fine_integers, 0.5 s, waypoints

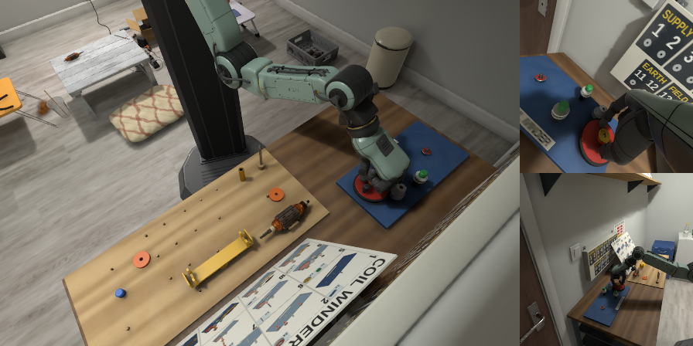R 608 369 63, 0 0 -100, 85 53 0, 15, tips 9 33 148, 31 79 150, 8 54 84, -13 50 74. Base. Camera 902 35 673, -54 9 -84, 23 97 -5
60781,36901,6264,15257,27454,5,1453,927,3289,14846,3087,7932,15021,832,5372,8386,-1345,4962,7444,0,0,0

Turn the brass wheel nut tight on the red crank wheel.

60789,36898,6269,15260,27451,5,0,951,5015,14740,3218,6226,14795,831,5369,8317,-1345,4960,7455,10,1,-2
